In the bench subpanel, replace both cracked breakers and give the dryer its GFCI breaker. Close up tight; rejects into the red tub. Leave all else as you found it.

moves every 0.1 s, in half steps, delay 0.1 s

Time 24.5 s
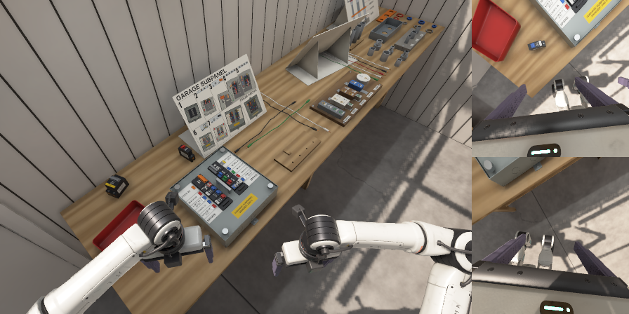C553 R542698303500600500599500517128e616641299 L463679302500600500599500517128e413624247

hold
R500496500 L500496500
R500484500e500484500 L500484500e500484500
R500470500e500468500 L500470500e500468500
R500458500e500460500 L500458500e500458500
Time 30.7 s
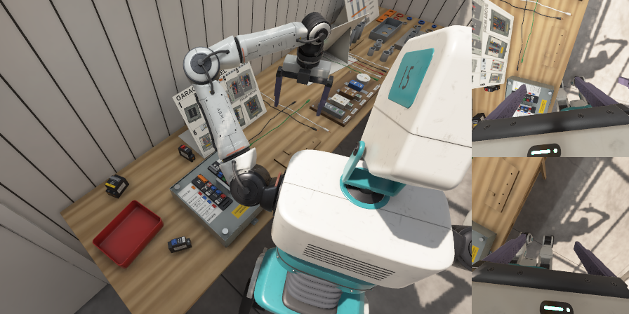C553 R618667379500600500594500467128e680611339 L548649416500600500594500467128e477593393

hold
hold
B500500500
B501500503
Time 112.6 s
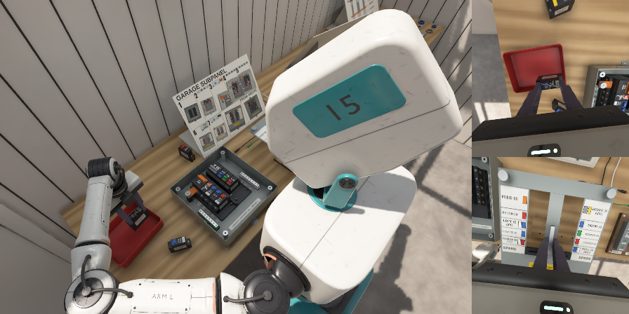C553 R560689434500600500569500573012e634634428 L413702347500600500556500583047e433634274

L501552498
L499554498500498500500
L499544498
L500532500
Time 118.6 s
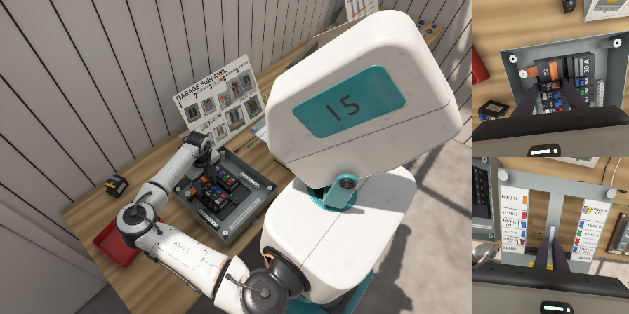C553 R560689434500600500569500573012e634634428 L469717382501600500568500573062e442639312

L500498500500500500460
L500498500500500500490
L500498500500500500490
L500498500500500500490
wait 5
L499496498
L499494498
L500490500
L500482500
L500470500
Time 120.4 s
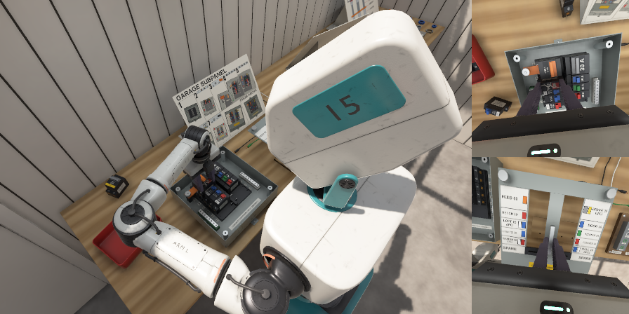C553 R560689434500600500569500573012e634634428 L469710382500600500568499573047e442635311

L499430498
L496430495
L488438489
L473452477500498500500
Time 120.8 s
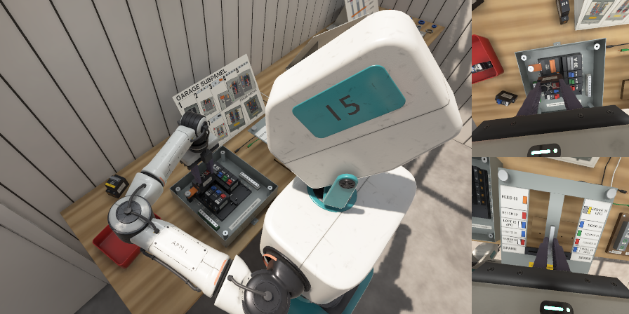C553 R560689434500600500569500573012e634634428 L468695382501600500568499573047e442629310

L456466463500496500500
L438484449500496500500e477492440
L424498436500496500500e475496426
L416506430500494500500
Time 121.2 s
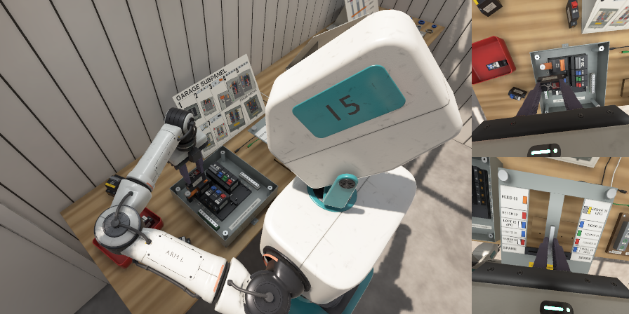C553 R560689434500600500569500573012e634634428 L459687374500600501567499574047e439625301

L413508429498494501500
L411510428498494501500
L411510428498494501500
L413510427500494500500
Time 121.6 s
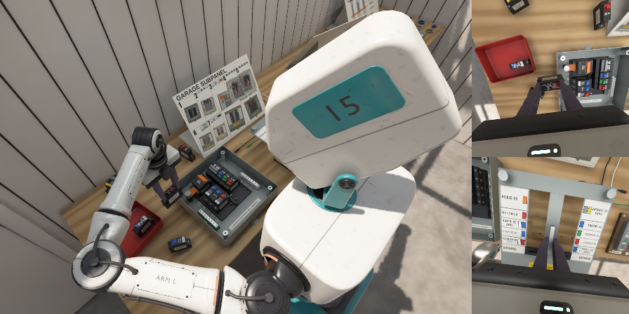C553 R560689434500600500569500573012e634634428 L440689359501600500564499577047e434628284

L411508429500494500500
L411508429500492500500
L413510429499492502500
L419514434499494502500e504504457
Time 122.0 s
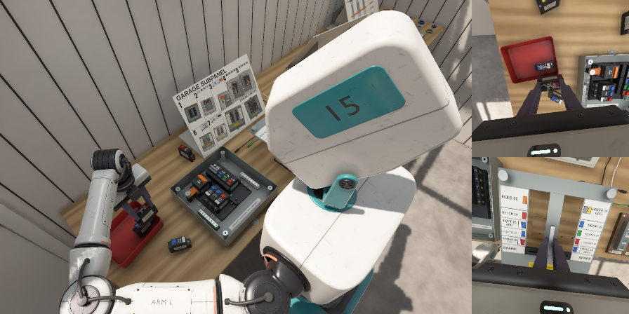C553 R560689434500600500569500573012e634634428 L420691344501600501560499580047e433631270

L427520440e505504465
L443524454500496500500
L462528467
L478526481
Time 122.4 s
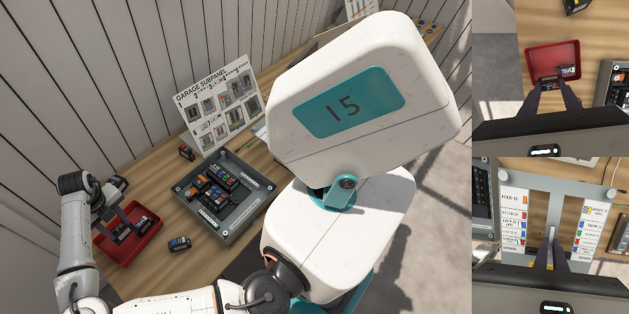C553 R560689434500600500569500573012e634634428 L404696331501600500557499582047e434633262

L492520492
hold
L500502500
L500500500
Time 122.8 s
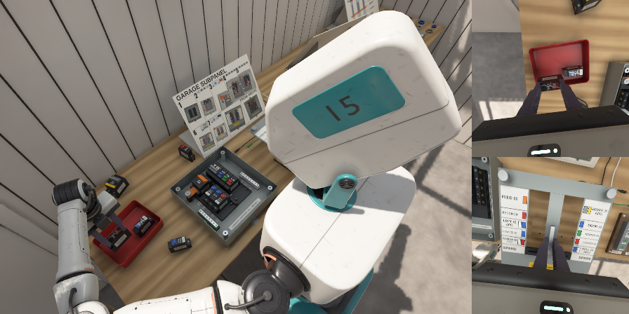C553 R560689434500600500569500573012e634634428 L401700329501600500556500583047e434634261

hold
hold
L499506498
L500518500
L500532500501498502500
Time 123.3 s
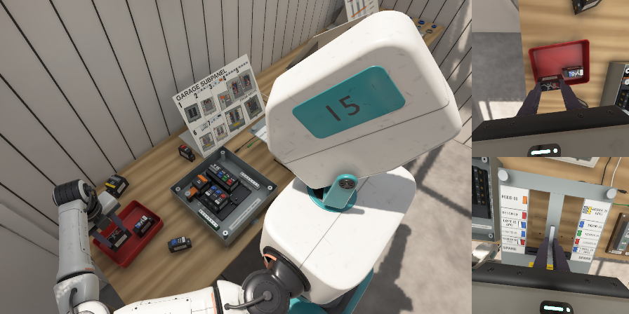C553 R560689434500600500569500573012e634634428 L401702329501600500556500583047e434635261

L502544499
L501552498
L499554498
L500546500
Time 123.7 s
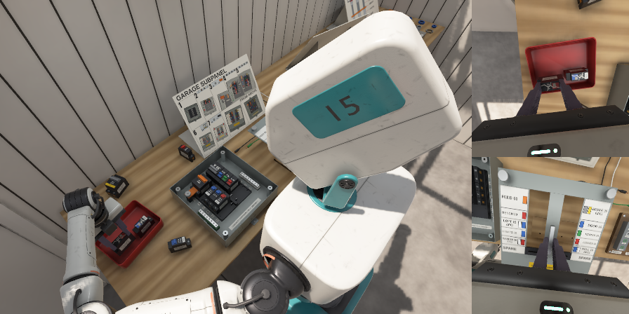C553 R560689434500600500569500573012e634634428 L401710329500600500556500583047e434638261

L500534500
L500520500
L501510498
hold
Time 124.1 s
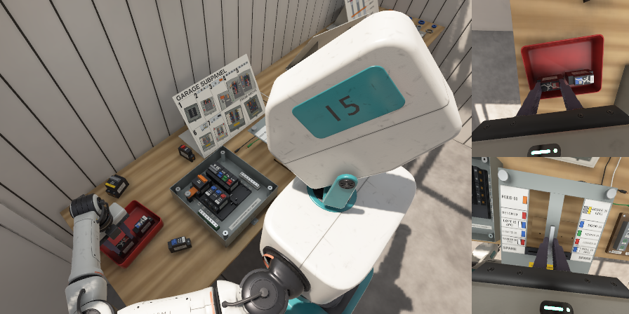C553 R560689434500600500569500573012e634634428 L401719329500600500556500583047e434641261

hold
hold
L500500500500500500519
hold
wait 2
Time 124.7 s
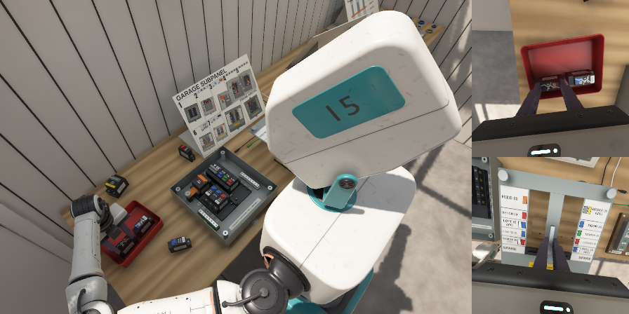C553 R560689434500600500569500573012e634634428 L401719329500600500556500583060e434641261

hold
hold
L499494498
L499484498
L504472499500496500500
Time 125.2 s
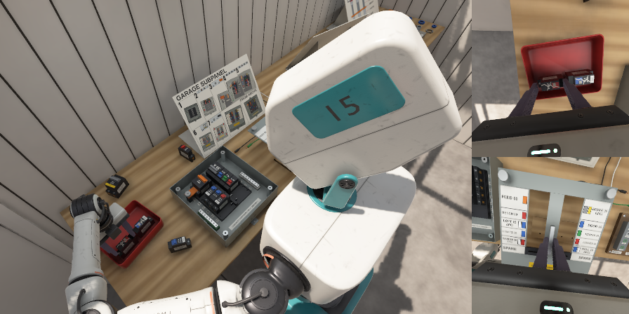C553 R560689434500600500569500573012e634634428 L401718329500600500556500583066e434641261

L510462499500486500500
L518458499500470500500
L531462500500452500500e503478489
L546474501500434500500
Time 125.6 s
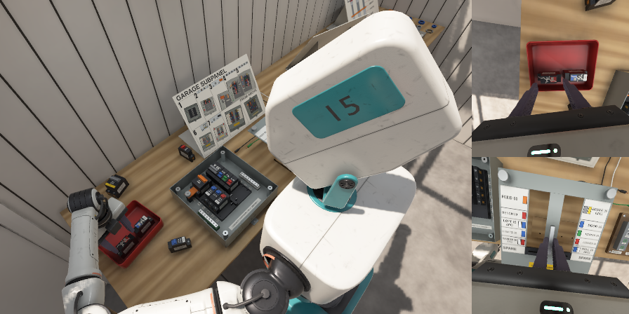C553 R560689434500600500569500573012e634634428 L404710329500600500541500591066e434638260

L556488501500416500500
L563498501502404499500
L565500502501400498500
L566500500501400498500
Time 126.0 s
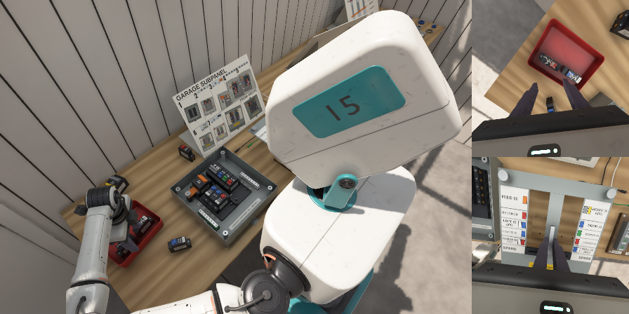C553 R560689434500600500569500573012e634634428 L415707329499600500487500599066e435636256

L567500502499400498500
L565500502499400498500e501496496
L565500502502400499500e501492498
L565500500502402499500
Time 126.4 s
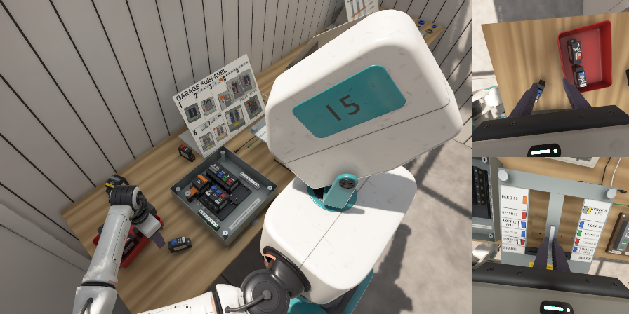C553 R560689434500600500569500573012e634634428 L432707330499600500417500555066e435636255

L563504501499404498500
L554508501499414498500
L546514500502432499500
L531518500502454499500
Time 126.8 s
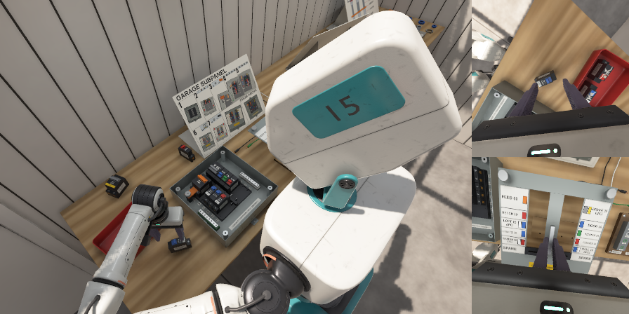C553 R560689434500600500569500573012e634634428 L444709330499600500400499491066e435636255

L518520499499474498500
L508516500499488498500
hold
hold
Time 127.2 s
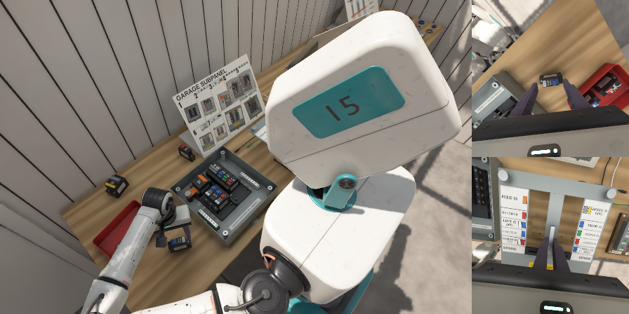C553 R560689434500600500569500573012e634634428 L448712330500600500404500473066e435638256

hold
L500500500
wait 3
L499502498
L499506498
L499512498
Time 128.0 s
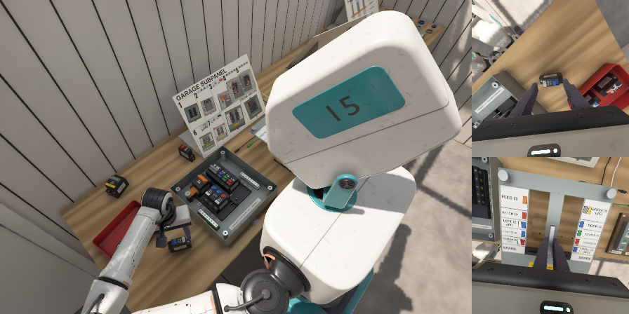C553 R560689434500600500569500573012e634634428 L448713330500600500404500474066e435638256

L499516498501498502500
L499518498
L499522498
L499522498e499502502
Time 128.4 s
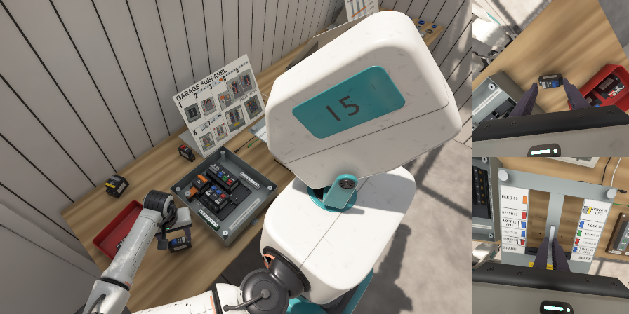C553 R560689434500600500569500573012e634634428 L448716330499600500404499473066e435639256

L499516498500498500500e499500502
L500510500
L500508500
hold
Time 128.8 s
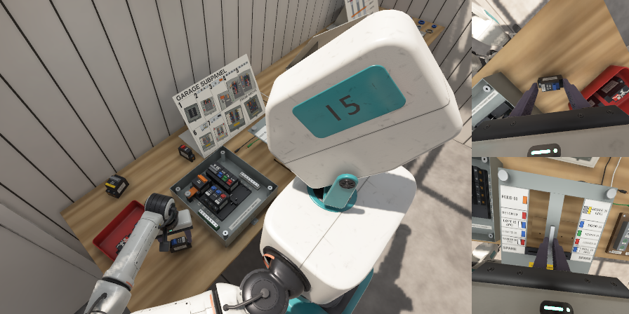C553 R560689434500600500569500573012e634634428 L448719330499600500404499472066e435640257

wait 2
L501500498500500500460
L499500498500500500460
L499500498500500500460
hold
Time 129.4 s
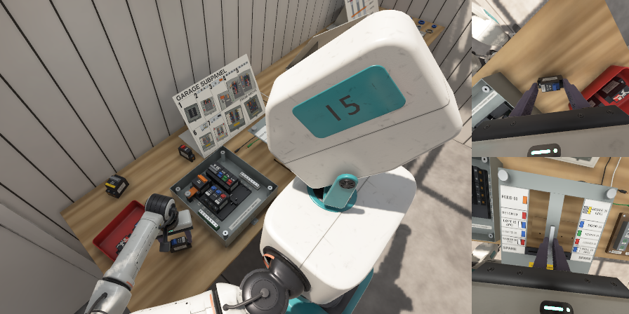C553 R560689434500600500569500573012e634634428 L448720330499600500404499472066e435640257

L500500500500500500460
L500500500500500500490
L499500498500500500490
L499500498502500499490
hold
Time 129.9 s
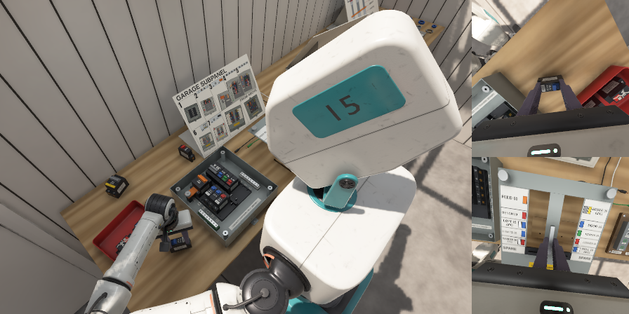C553 R560689434500600500569500573012e634634428 L448720330499600500404499472047e435640257

L500500500500500500500
hold
hold
hold
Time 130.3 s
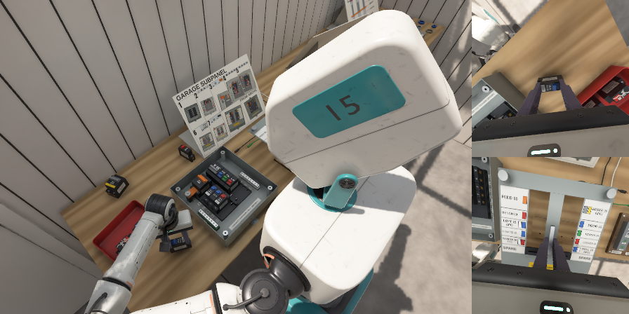C553 R560689434500600500569500573012e634634428 L448720330499600500404499472047e435640257

L501490498
L501476498
L500456500
L500438500
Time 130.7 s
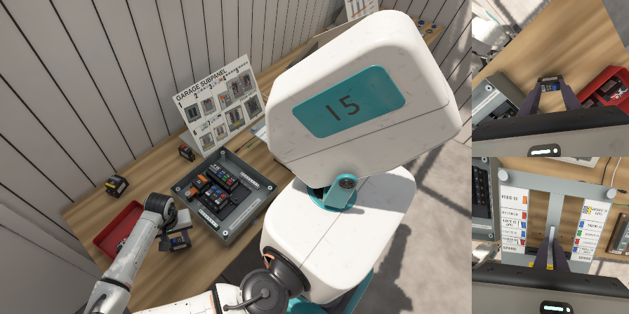C553 R560689434500600500569500573012e634634428 L448718329500600500404500472047e435639256

L500422500
L501414502
L508420508500498500500e500466515
L521432521500494500500e497462528
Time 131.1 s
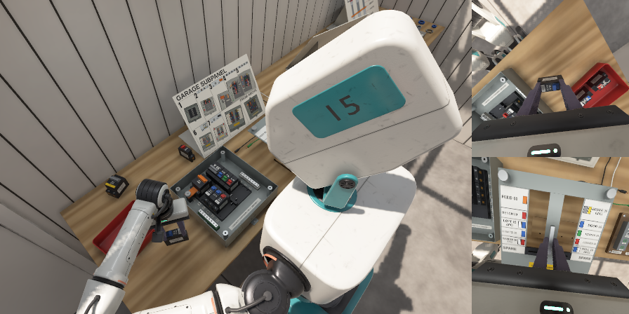C553 R560689434500600500569500573012e634634428 L448700330499600500404500472047e435634255

L536450540500488500500
L551468556500484500500
L566484571500480500500
L575496583500476500500
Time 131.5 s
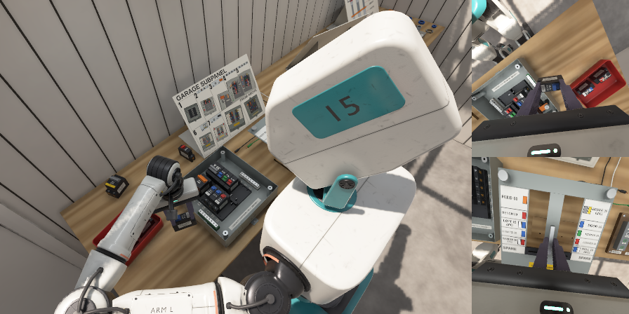C553 R560689434500600500569500573012e634634428 L457690340499600500407499462047e434627266

L578500586502476499500
L580500585502476499500
L580498585502476499500e529480610
L578498586502476499500
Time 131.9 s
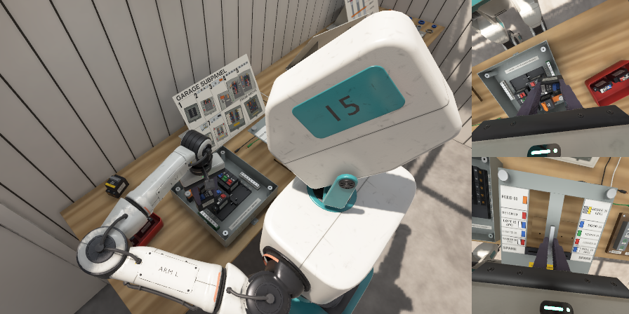C553 R560689434500600500569500573012e634634428 L475690359499600499416499446047e436624291

L578500586502476499500
L575504581502476499500
L563510569502480501500
L548516553504484501500
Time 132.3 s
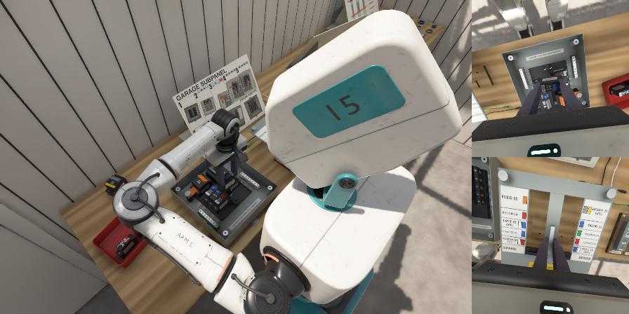C553 R560689434500600500569500573012e634634428 L492691377499600498427498431047e447621315

L528524534504490499500
L513530517502494499500
L506528507
L501520502
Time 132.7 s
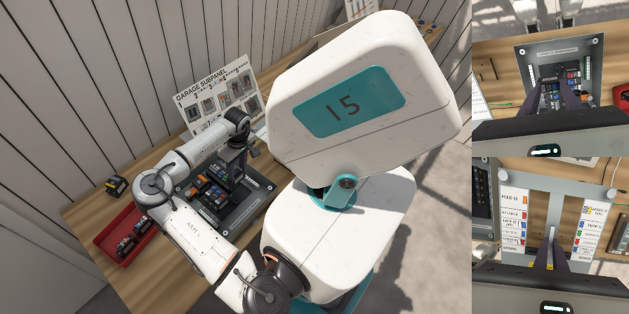C553 R560689434500600500569500573012e634634428 L498696383499600500432499427047e453623324

L500510500
hold
L499500498
hold
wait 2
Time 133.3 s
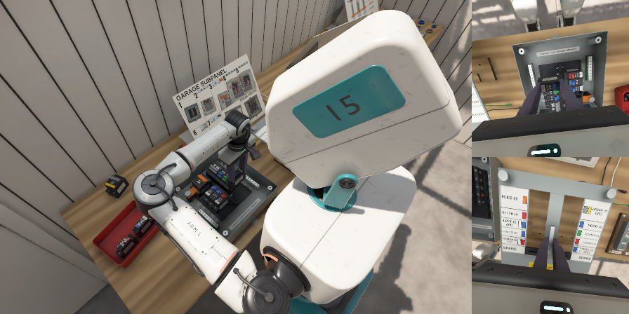C553 R560689434500600500569500573012e634634428 L498699384499600500432499427047e453625324

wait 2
L500502500
L500506500
L500508500499502498500
L500510500
L499514498
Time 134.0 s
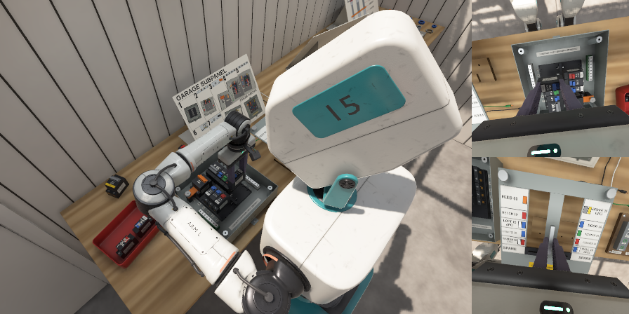C553 R560689434500600500569500573012e634634428 L498700384499600500432499427047e453626325

L499516498
L500518500
L500518500
L499514498
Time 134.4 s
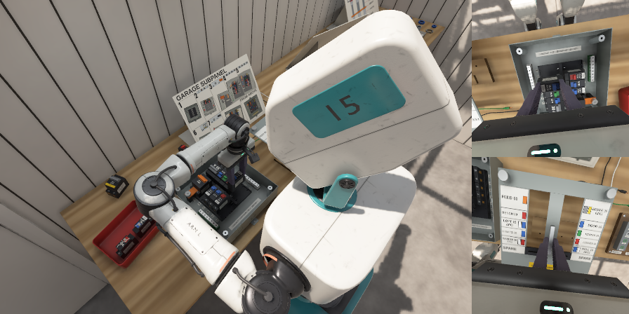C553 R560689434500600500569500573012e634634428 L498704384500600500432500427047e452628325

L499510498
L499506498
hold
hold
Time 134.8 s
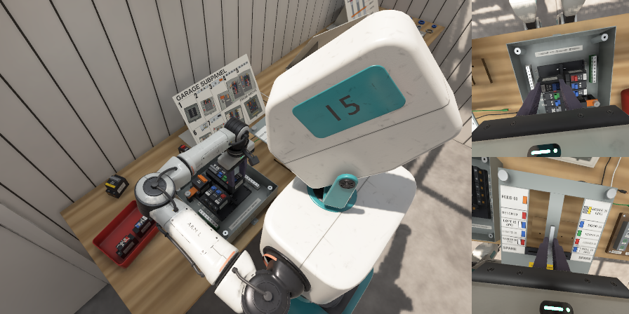C553 R560689434500600500569500573012e634634428 L498706384500600500432500427047e452629325

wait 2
L500502500
L500506500
L502512499
L502516499
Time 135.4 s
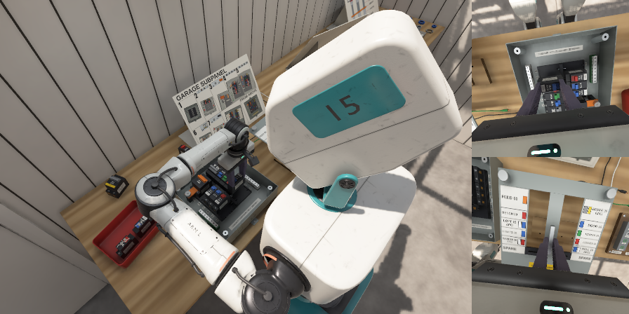C553 R560689434500600500569500573012e634634428 L498707384500600500432500427047e452630325

L499522498
L499526498
L499524498
L500522500
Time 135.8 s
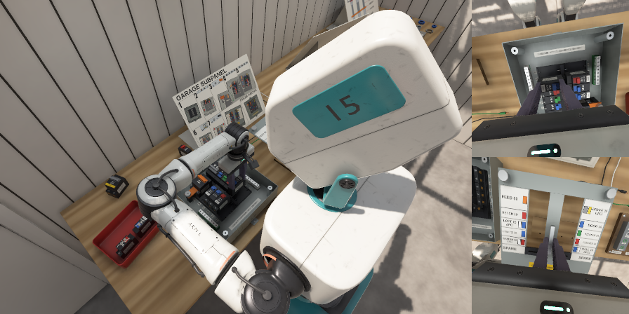C553 R560689434500600500569500573012e634634428 L498712384500600500432500427047e452632326

L500518500
L499514498
L499508498
L499504498
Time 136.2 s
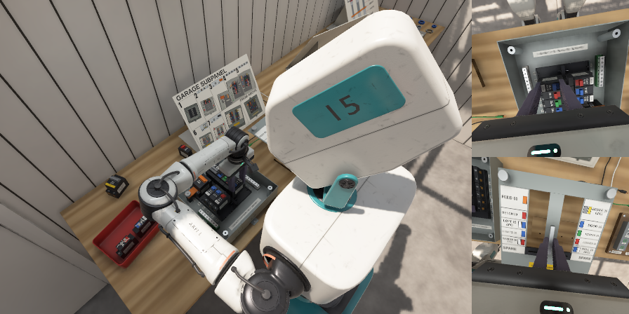C553 R560689434500600500569500573012e634634428 L498716384500600500432500427047e452635326

L502502499
hold
hold
hold
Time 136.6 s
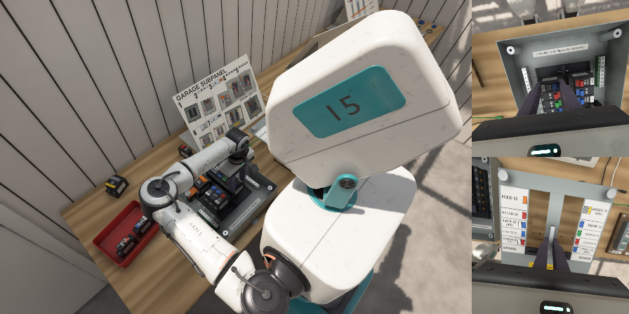C553 R560689434500600500569500573012e634634428 L498717384500600500432499427047e453635326

L499506498
L499512498
L499518498
L499522498
L499526498
L499528498
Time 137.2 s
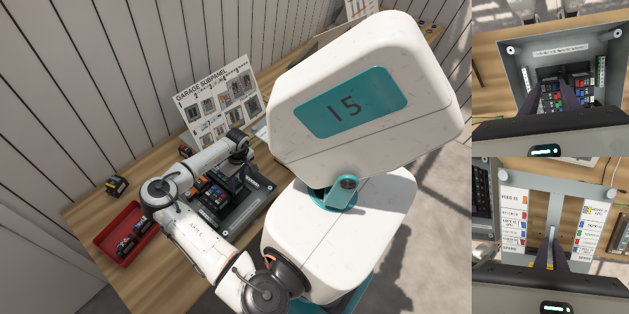C553 R560689434500600500569500573012e634634428 L498717384500600500432499427047e453635326

hold
hold
L499520498
L499514498
L499506498
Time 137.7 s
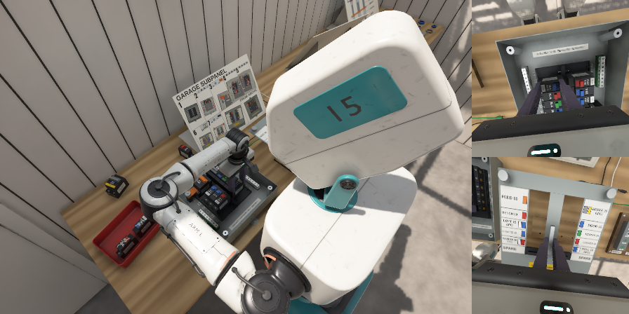C553 R560689434500600500569500573012e634634428 L498717384500600500432499427047e453635326

L500498500
L500494500
L500492500
hold
L500490500
hold
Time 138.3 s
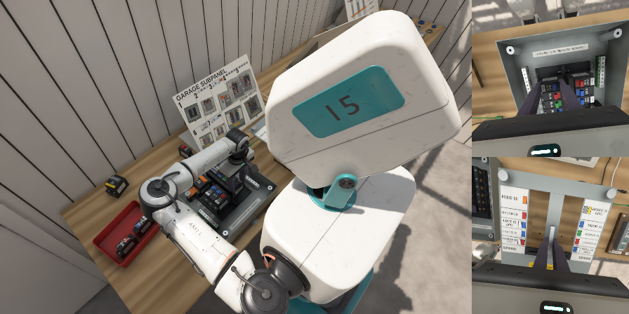C553 R560689434500600500569500573012e634634428 L498717384500600499432499427047e452635326

hold
L500494500
L500498500
hold
hold
L499498498500500500515
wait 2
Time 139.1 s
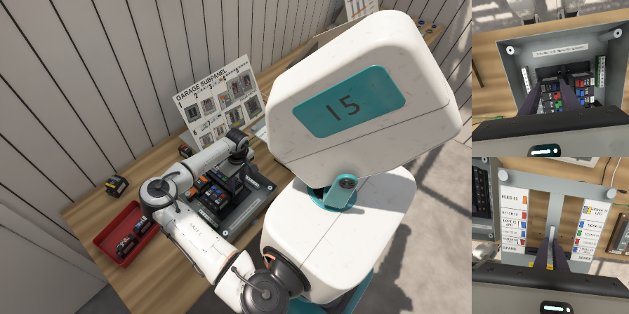C553 R560689434500600500569500573012e634634428 L498717384500600499432499427047e452635326

hold
L501502498
hold
L499498498
L499492498
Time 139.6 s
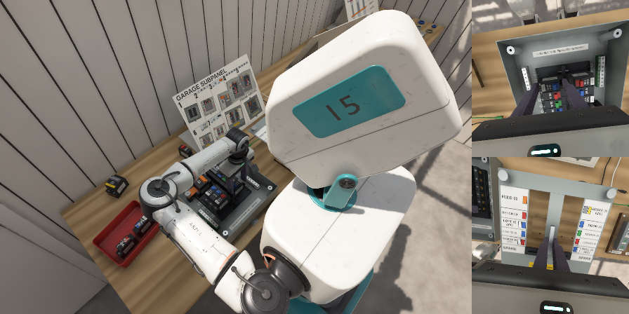C553 R560689434500600500569500573012e634634428 L498717384500600499432499427062e453635326

L498484501
L495478504
L485476513
L475478522
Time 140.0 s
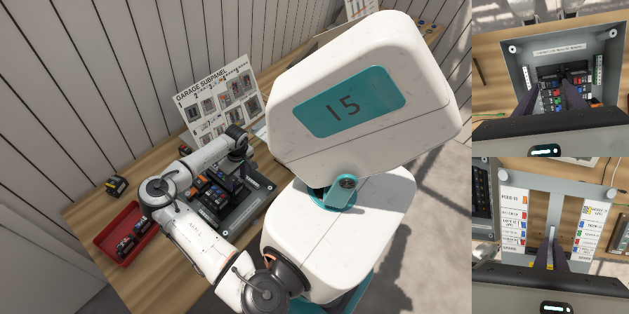C553 R560689434500600500569500573012e634634428 L497714384500600499432499427062e452633326

L467484530
L459492539
L454498542
L452500543
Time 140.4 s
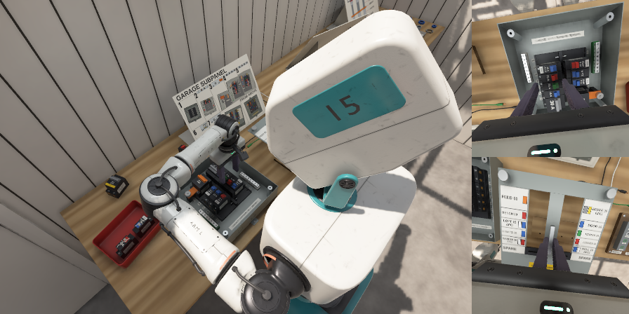C553 R560689434500600500569500573012e634634428 L489710392500600499432499427062e453633327

L454500542502500499500
L458500537
L467500530
L477500521
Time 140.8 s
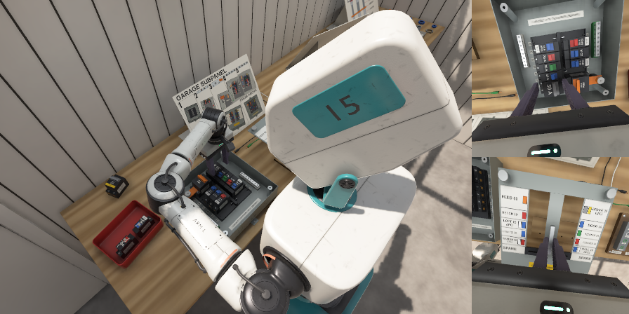C553 R560689434500600500569500573012e634634428 L479711401501600499432500427062e456635330

L485498513
L493498506
hold
L500500500
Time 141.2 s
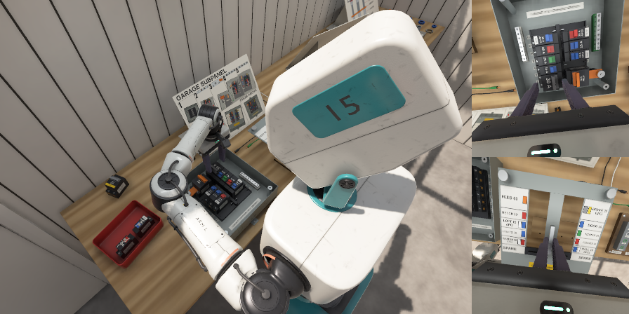C553 R560689434500600500569500573012e634634428 L476710404500600500432500427062e458635331

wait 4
L499502498
L499508498
L500514500
L500518500
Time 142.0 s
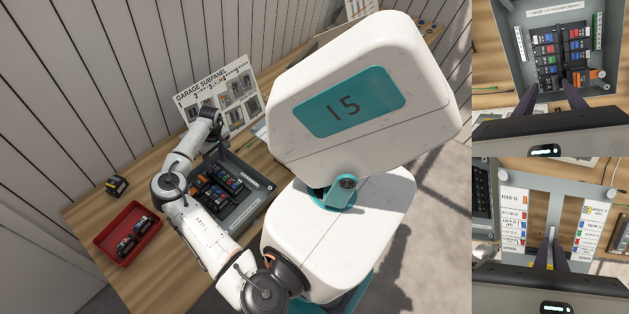C553 R560689434500600500569500573012e634634428 L476712404500600500432500427062e458636331

L499520498
L499520498
L499516498
L500510500
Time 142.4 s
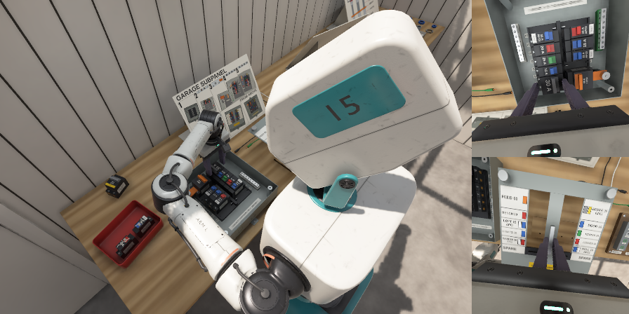C553 R560689434500600500569500573012e634634428 L476716404500600500432500427062e458638332

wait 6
L499498498
hold
hold
hold
